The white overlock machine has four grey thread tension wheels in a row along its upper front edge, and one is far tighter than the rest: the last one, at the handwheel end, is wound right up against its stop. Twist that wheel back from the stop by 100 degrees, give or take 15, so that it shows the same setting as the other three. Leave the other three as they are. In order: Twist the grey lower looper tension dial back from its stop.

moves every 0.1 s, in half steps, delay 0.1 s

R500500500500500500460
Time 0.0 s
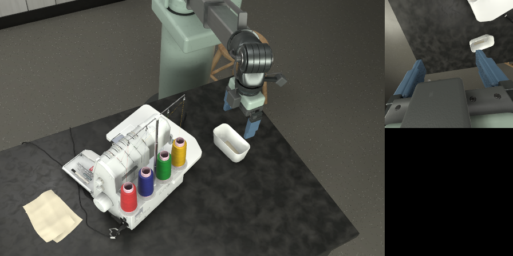C551 R552734445500600500453500588094e549686468

R497500509500500500460
R490500527498500501460
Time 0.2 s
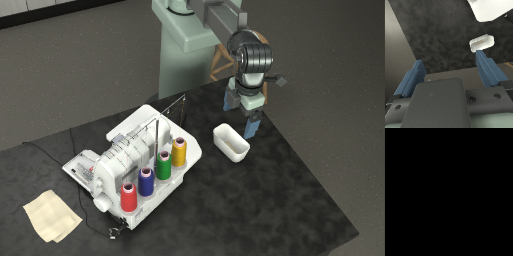C551 R552734445500600500453500588094e549686468

R480498547496498499460
R472498562494498500460
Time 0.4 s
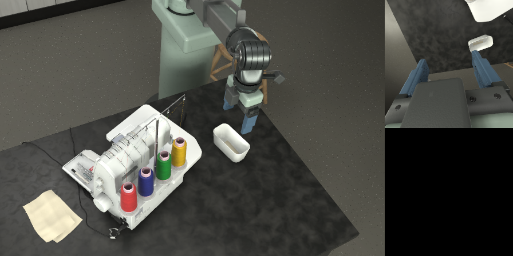C551 R551734449500600499453501588076e548686470

R461500574494498500460
R452502583492496501460
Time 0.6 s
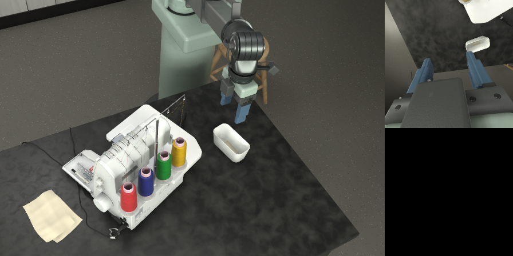C551 R548733456500600497452503588058e546686478

R439500588492494501460
R434502581492494503460
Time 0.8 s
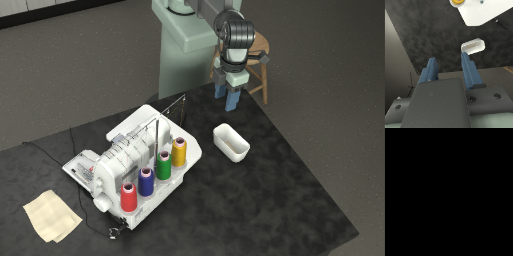C551 R542733464500600494451506587040e541687488

R423506572491494503464
R415508560491492503500
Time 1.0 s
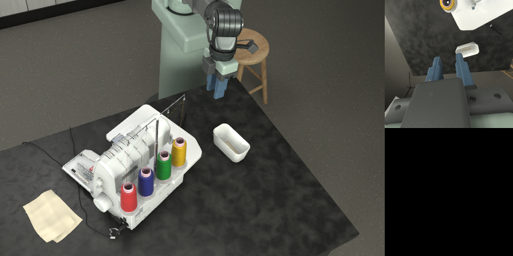C551 R535734473499600491448508585022e535688498

R403510545491490503500
R398514523492488503500
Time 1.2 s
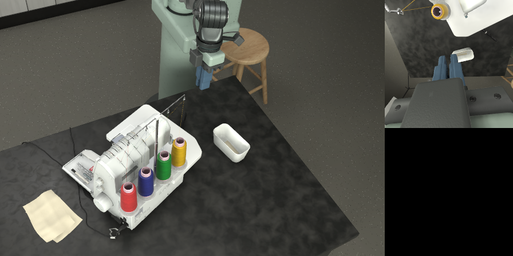C551 R526735479499599487446510583004e528689506

R397520500495488504500
R397524481497488503500
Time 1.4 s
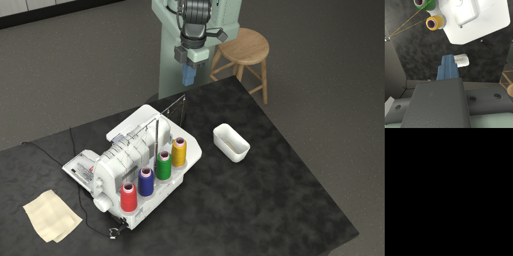C551 R516736480499599484442512581000e519691511

R402526465499488504500
R405528454501488504500
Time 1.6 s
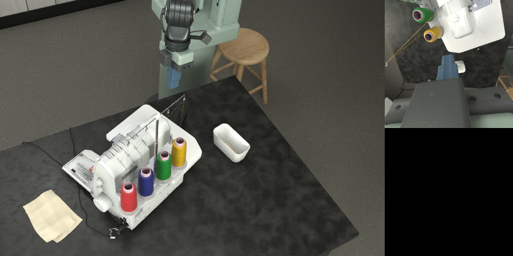C551 R505739478498599483439512578000e510693510

R414530444503488503500
R416536437505490503500
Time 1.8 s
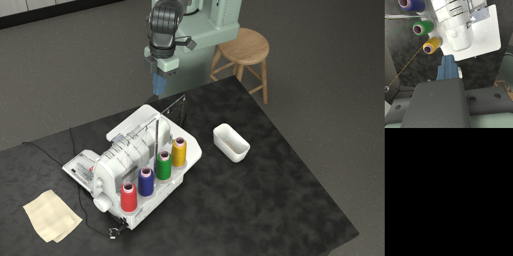C551 R496742473498599484435511575000e501695506

R425538432506490504500
R429542431508490504500
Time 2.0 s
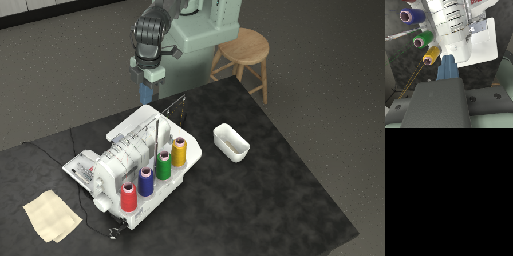C551 R487745466498599486432509573000e493698499

R434544429509490503500
R438550428513490502500
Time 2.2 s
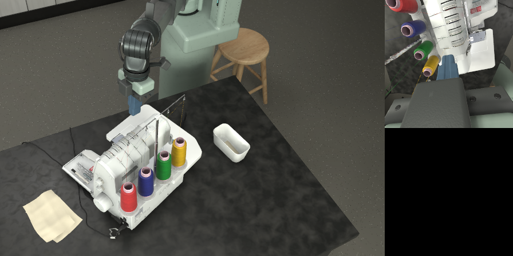C551 R480750459497599489429506571000e487701491

R448552431513492502500
R460550442513492502500
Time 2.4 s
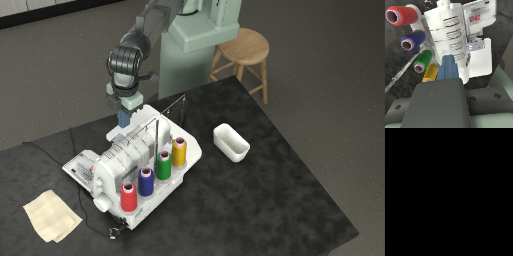C551 R474755452497600494427502568000e481705481

R470546453511494501500
R477544463509496501500
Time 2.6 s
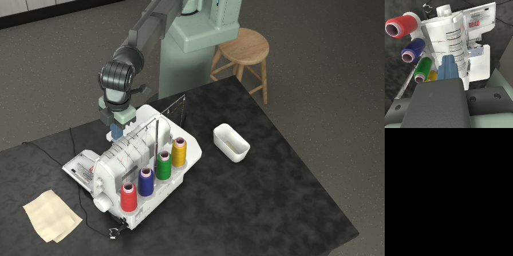C551 R470760446496600498425498566000e477710472

R485534473506498500500
R491528480506498500500
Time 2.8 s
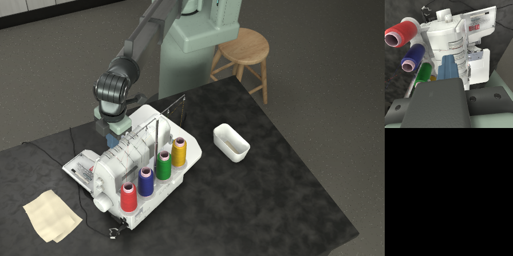C551 R468765443496600501424496565000e475714466

R494518489504498501500
R499508496
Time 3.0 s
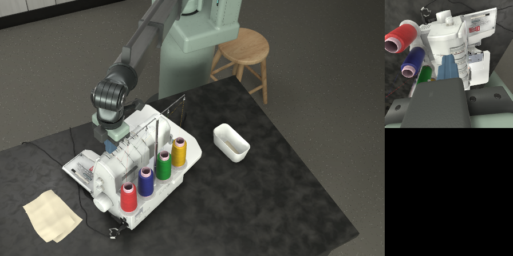C551 R467767441496600503424495565000e474717463

R500500500
hold
hold
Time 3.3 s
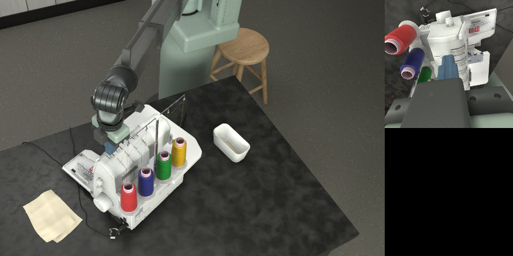C551 R467768440496600503424495565000e474717462

R499510503
R495528510
R494538513
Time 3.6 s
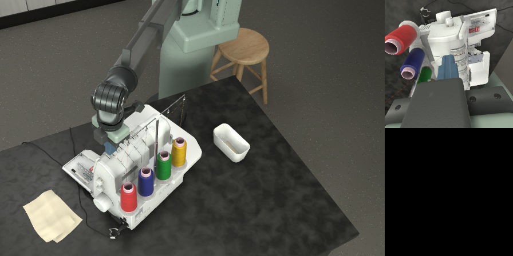C551 R467768441496600503424495565000e474718462

R496536512
R498528507
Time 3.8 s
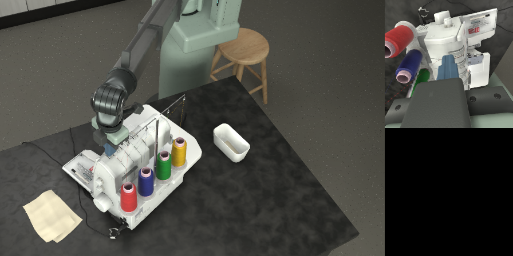C551 R466772442496600503424495565000e473721464

R497522505
R498516501
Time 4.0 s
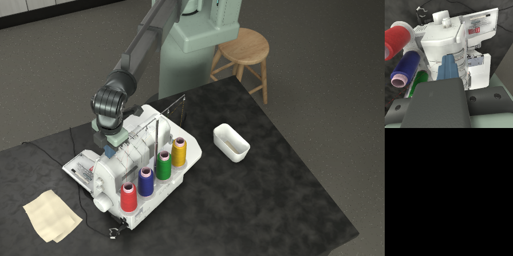C551 R466775443496600503424495565000e473724465

R500512500
R500510500
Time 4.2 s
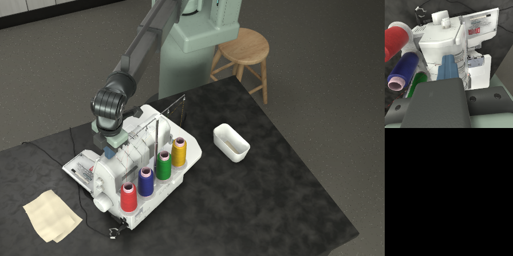C551 R466777443496600503424495565000e473726465

R500508500
R498506501497500497500
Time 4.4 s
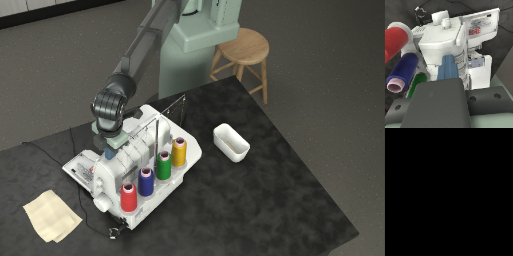C551 R466778443496600503424495565000e473727465

R497506503493500492500
R495506504489500485500
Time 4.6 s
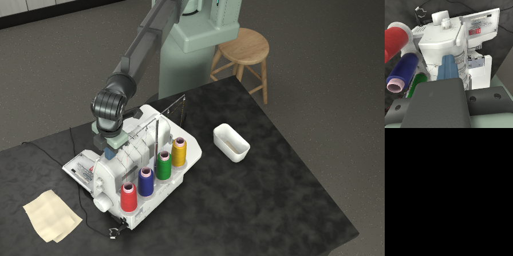C551 R466778443497600503424496565000e472727465

R493506504485500480500
R492506507482500477500
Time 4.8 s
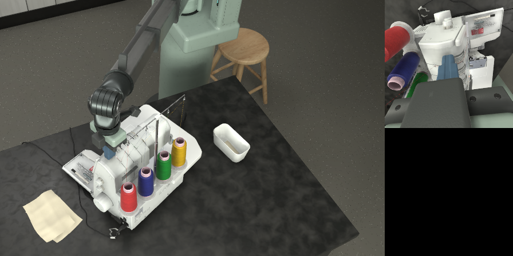C551 R465778443501600499424501565000e470727468

R490508508479500475500
R490508508476500472500
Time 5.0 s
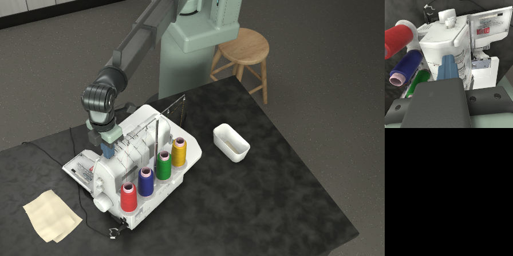C551 R465778444509599493424511564000e465727472

R490510508475500470500
R492510507475500470500
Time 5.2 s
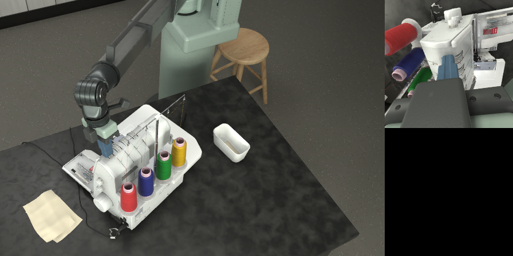C551 R464778445518597485426524563000e460728477

R494512506476500472500
R495512504476500472500
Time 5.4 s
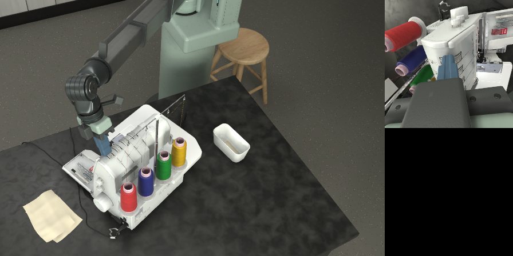C551 R463778446528593476429537560000e453731482

R493514504475500470500
R495516504476500472500
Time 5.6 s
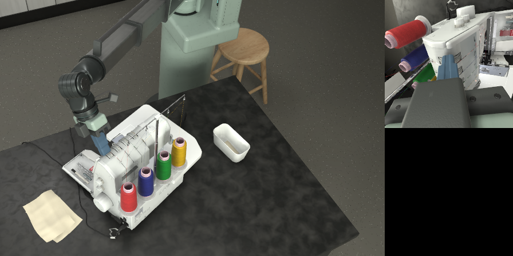C551 R462778446537588469433548556000e449734487

R495516504478500472500
R499516503478500472500
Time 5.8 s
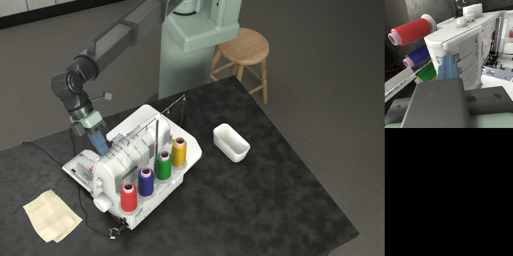C551 R461779447545580461439560552000e443739492

R499516503476500472500
R500514500477500474500
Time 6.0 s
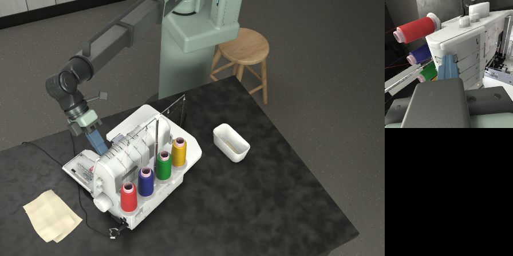C551 R460780448553572456445569547000e439744496

R500514500480500477500
R502512499485500482500
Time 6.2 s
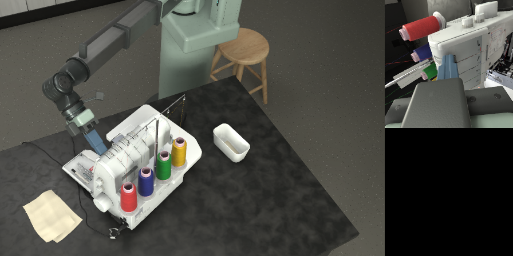C551 R460781448559563450452578541000e436749499

R502508499489500487500
R502506499493498492500
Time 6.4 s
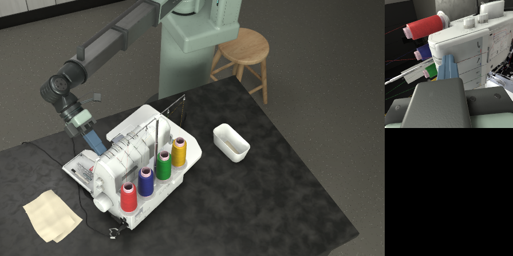C551 R460782448563556446457583536000e433754502

R499502503
R494496506499500498500
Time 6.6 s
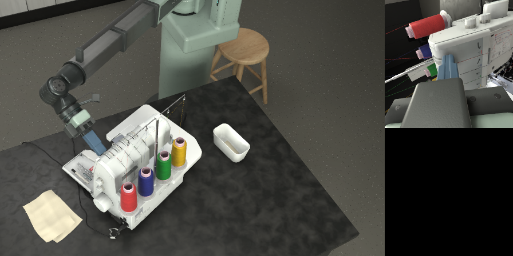C551 R459782448565552445460585534000e432756503

R489490510
R484488514
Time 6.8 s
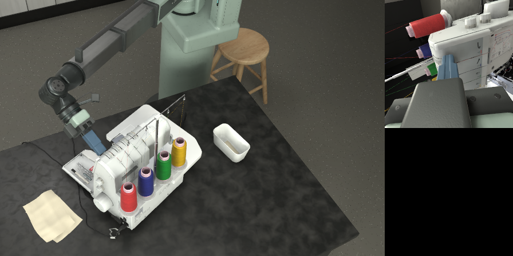C551 R459782449566552445461586533000e432756503

R480486515
R480486517
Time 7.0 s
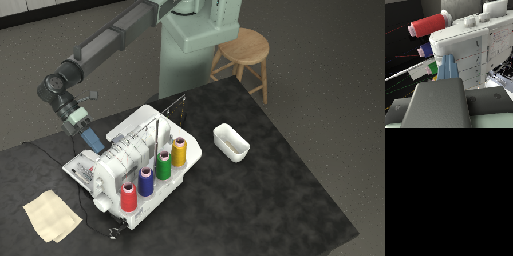C551 R457781450566551445461586533000e430755504

R484486514
R489490510
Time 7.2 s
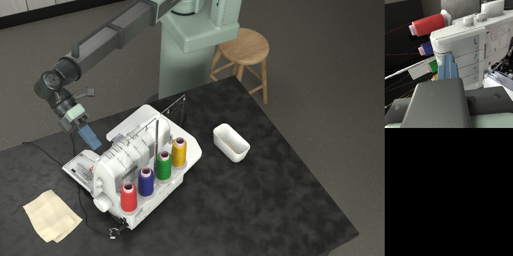C551 R455779452566551445461586533000e428754506

R493494504
hold
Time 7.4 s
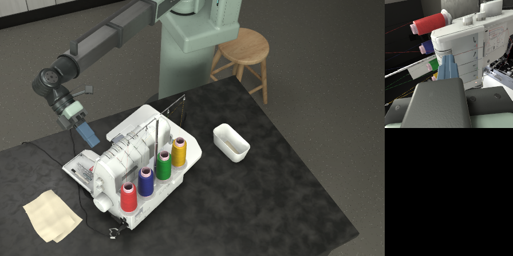C551 R454778453566551445461586533000e427753507

R500500500
R500500500500500500540
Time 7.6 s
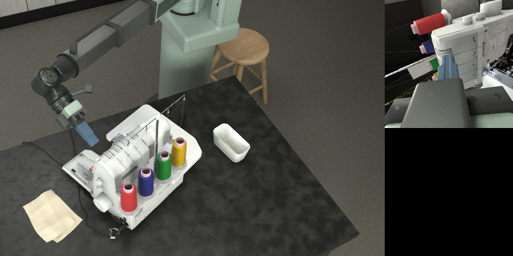C551 R454778453566551445461586533000e427752507

R495496504500500500540
R489490510500500500540
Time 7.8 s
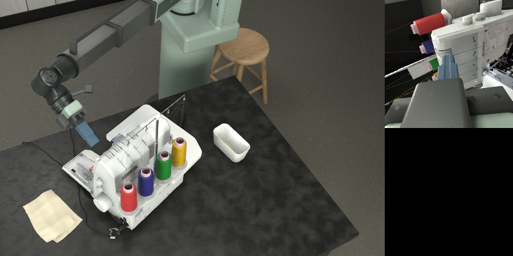C551 R454778453566551445461586533000e427752507

R480482517500500500540
R475476521500500500540
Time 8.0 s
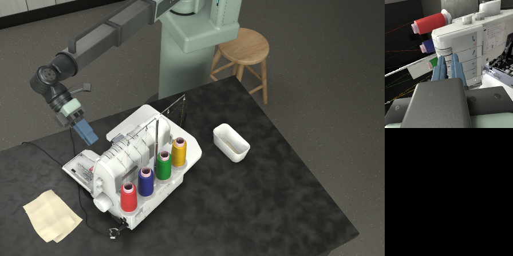C551 R452777455566551445461586533016e426752508

R468464525500500500540
R462452532500500500540
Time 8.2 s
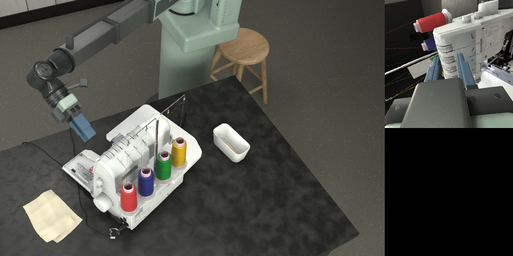C551 R449774457565552445461586533034e424750510

R459444535500500500540
R461440534500500500540
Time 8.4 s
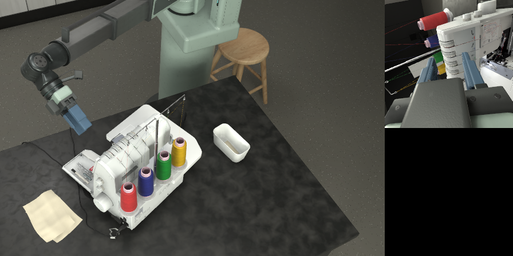C551 R445769460565552445461586533052e421745513

R465444528500500500538
R472452522
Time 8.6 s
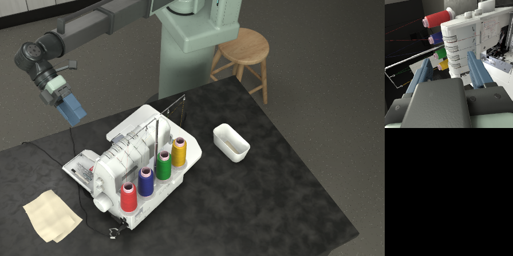C551 R441762464565552445461586533070e417740516

R480460517
R484468514
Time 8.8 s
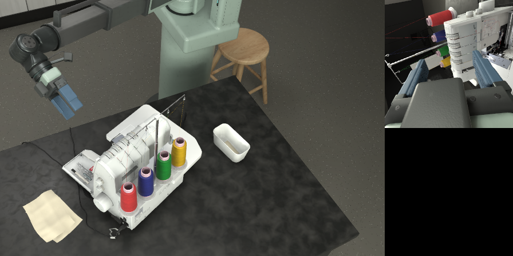C551 R439757466565552445461586533088e414735518

R487474511
R489478510
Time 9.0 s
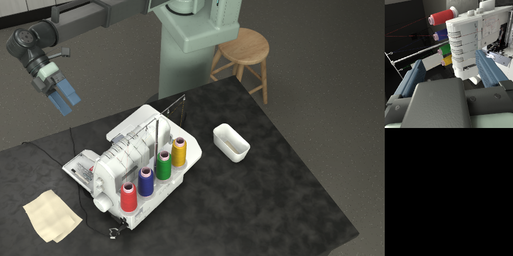C551 R437754467565552445461586533094e413732519

R494486506
hold
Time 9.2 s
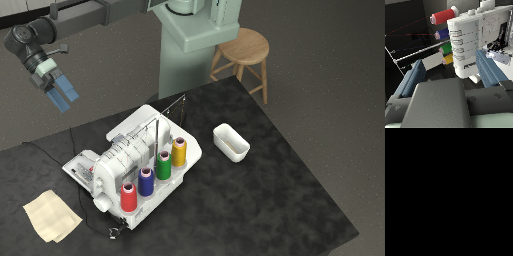C551 R436752468565552445461586533094e411730520

hold
hold
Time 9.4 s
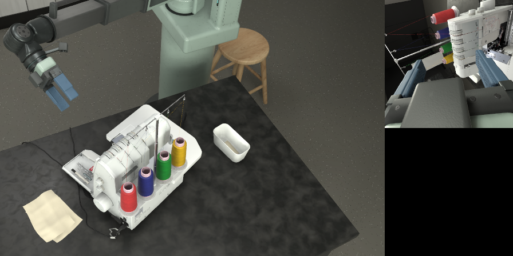C551 R436752468565552445461586533094e411729521

hold
hold
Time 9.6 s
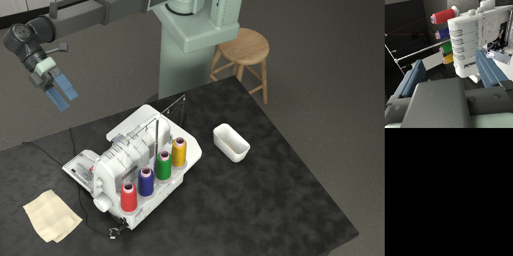C551 R436752468565552445461586533094e411729521

hold
hold
